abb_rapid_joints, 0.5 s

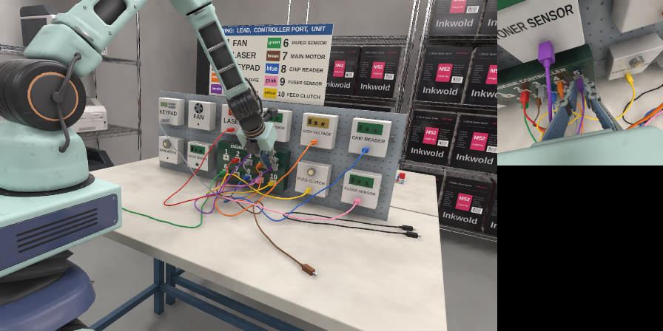R joints 4 36 -16 114 -50 -25 43, 654 -128 127, 72 1 -69, 0 -100 -1, 15. Torso joints 417. Base. Camera -257 -544 369, 85 46 -24, 49 -87 7
MoveAbsJ [4.2,36.5,-15.6,114.3,-50.3,-24.9,42.6], vmax, fine, tool0;
g_MoveTo 14.8;
Set_torso [416.9];
Set_base [0.0,0.0,0.0];

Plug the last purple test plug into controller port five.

MoveAbsJ [4.6,37.7,-14.6,111.8,-51.0,-23.9,43.8], vmax, fine, tool0;
g_MoveTo 0.0;
Set_base [-0.1,0.0,0.0];
